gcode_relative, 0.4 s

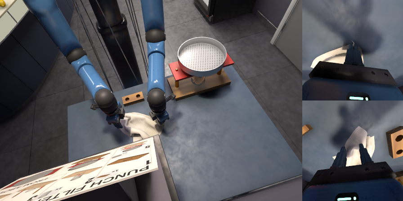R 424 -97 78, -1 0 -100, -95 30 1, 40. L 463 101 31, 0 0 -100, 97 26 0, 2. Base. Camera 872 53 886, -54 3 -84, 27 95 -13

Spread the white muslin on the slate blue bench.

T1 G91 G1 X66.1 Y32.0 Z-2.8 A0.2 B0.2 C34.2 S40.4
T2 G91 G1 X0.0 Y0.0 Z0.0 A0.0 B0.0 C0.0 S5.1
